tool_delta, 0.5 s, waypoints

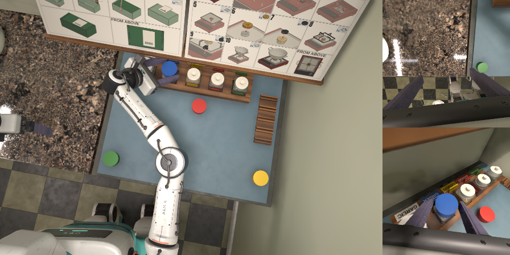R -74 1028 374, 60 69 41, 57 0 -82, 69. L -501 880 120, 0 100 0, 100 0 -2, 128. Base. Camera 1158, 1 99 15, 100 -1 0

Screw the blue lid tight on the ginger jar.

R501500501550499451500 L500500500 B500500500
